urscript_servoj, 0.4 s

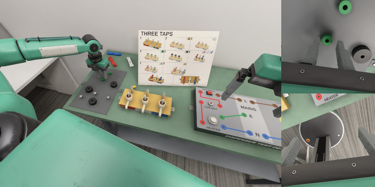R joints 114 45 -84 127 -63 97 -95, 395 -154 288, 0 0 -100, 0 -100 0, 110. L joints 97 77 -110 108 88 -78 40, 500 473 36, 0 0 -100, 18 -98 0, 31. Torso joints 614. Base. Head 25 52. Camera 122 34 544, 55 26 -79, 43 -90 0
servoj([1.9849, 0.7840, -1.4704, 2.2210, -1.0974, 1.6966, -1.6586]) # right
rq_move(0) # right
servoj([1.7005, 1.3520, -1.9158, 1.8772, 1.5337, -1.3548, 0.7064]) # left
rq_move(182) # left
set_torso([0.614])
set_base([0.000, 0.000, 0.0000])
set_head([0.4407, 0.9080])

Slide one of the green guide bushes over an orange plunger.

servoj([1.6989, 1.3526, -1.9141, 1.8708, 1.5368, -1.3553, 0.6985]) # left
set_base([0.000, 0.000, -0.0003])
